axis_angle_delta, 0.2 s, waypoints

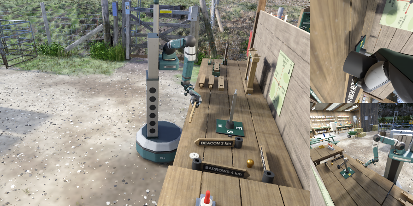R 236 -472 90, -26 -82 -51, 95 -31 0, 10, tips 17 34 123, 21 60 123, 5 59 124. Base. Camera -165 -2130 931, 4 90 -44, 100 -4 1

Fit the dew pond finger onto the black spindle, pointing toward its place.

position: 0.3 -0.7 4.9; rotation: 0.29 -0.96 0.05 0.1; gripper: 0.0; thumb: 0.0 2.0 -0.7; index: -0.1 -1.0 -0.4; middle: 0.0 -0.9 -0.4
base: 0.0 0.0 0.0
